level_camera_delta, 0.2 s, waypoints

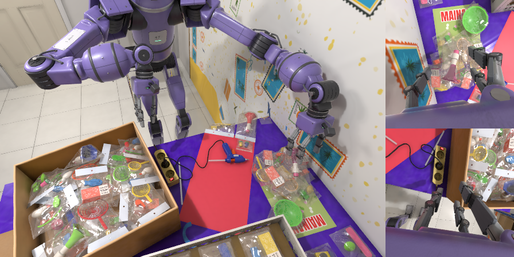R -190 622 611, -5 92 -40, -90 -21 -38, 36. L 429 683 482, 3 95 -30, -94 -7 -33, 96. Camera 1568, -1 75 67, 100 1 0

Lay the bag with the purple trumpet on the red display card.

R500500500 L503528500500503500500
